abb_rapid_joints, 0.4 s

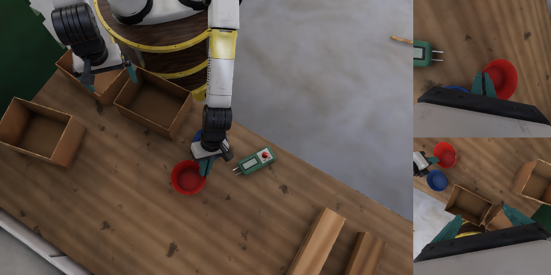R joints -6 12 -5 85 -8 83 2, 555 -202 321, 0 0 -100, 0 -100 0, 110. L joints -7 51 5 73 -3 34 17, 806 -3 51, 36 -25 -90, 9 -95 29, 5. Camera 1032 -27 1161, -29 5 -95, 23 97 -2
T_ROB_R: MoveAbsJ [-5.5,12.2,-4.8,84.7,-8.2,83.3,1.8], vmax, fine, tool0;
T_ROB_R: g_MoveTo 110.0;
T_ROB_L: MoveAbsJ [-6.5,50.6,5.1,73.3,-2.7,34.4,17.4], vmax, fine, tool0;
T_ROB_L: g_MoveTo 5.2;

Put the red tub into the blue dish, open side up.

T_ROB_L: MoveAbsJ [-6.6,50.4,5.1,73.1,-2.7,34.8,17.5], vmax, fine, tool0;
T_ROB_L: g_MoveTo 1.0;
